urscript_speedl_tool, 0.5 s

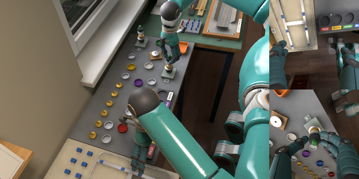R 80 722 774, 0 100 0, 60 0 -80, 27, tips 0 -22 146, 12 21 146, -12 22 147. L -24 659 311, 0 100 0, 50 0 86, 126, tips 0 75 145, 12 -74 147, -12 -74 147. Base. Camera 834, -8 77 64, 99 11 0

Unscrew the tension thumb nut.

speedl(in_tool([0.002, 0.001, 0.000, 0.00, 0.00, 2.08]), a=5) # right
rq_move(199) # right
set_thumb([0.000, -0.004, 0.000]) # right
set_index([0.000, 0.000, 0.000]) # right
set_middle([0.000, 0.000, 0.000]) # right
speedl(in_tool([0.000, 0.000, 0.000, 0.00, 0.00, 0.00]), a=5) # left
rq_move(0) # left
set_thumb([0.000, 0.000, 0.000]) # left
set_index([0.000, 0.000, 0.000]) # left
set_middle([0.000, 0.000, 0.000]) # left
set_base([0.000, 0.000, 0.000])
